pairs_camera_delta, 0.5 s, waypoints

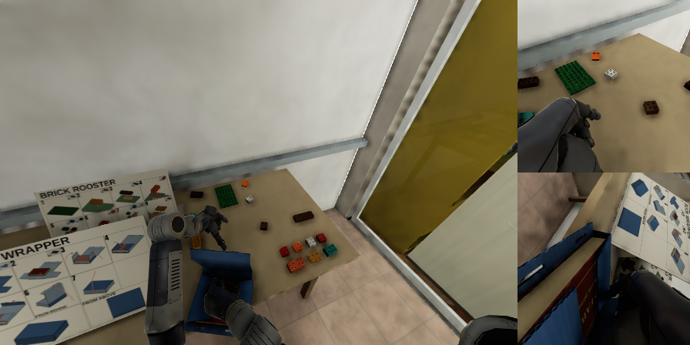R -115 368 558, -3 0 100, -100 4 -3, 46, tips 18 5 125, 16 89 126, 6 44 75, -10 40 66, -21 39 60. L -123 219 630, 51 71 48, 10 51 -85, 72, tips 15 12 123, 15 -106 124, 6 -44 75, -10 -40 66, -21 -39 60. Base. Camera 1444, 0 -79 -61

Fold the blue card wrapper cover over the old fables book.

R: position x=+0 y=+1 z=+1 rotation rx=-0.1 ry=+0.0 rz=-0.1 grip=+5 thumb thumb_x=-2 thumb_y=-4 thumb_z=+0 index index_x=+0 index_y=+4 index_z=+0 ring ring_x=+1 ring_y=+1 ring_z=+0 little little_x=+0 little_y=+0 little_z=+0 | L: position x=+0 y=+0 z=+0 rotation rx=-0.1 ry=+0.1 rz=+0.1 grip=-1 thumb thumb_x=+0 thumb_y=+0 thumb_z=+0 index index_x=+0 index_y=+0 index_z=+0 middle middle_x=+0 middle_y=+0 middle_z=+0 ring ring_x=+1 ring_y=+0 ring_z=+0 little little_x=+1 little_y=-1 little_z=+0 | base forward=+0 left=-1 turn_left=+0.0
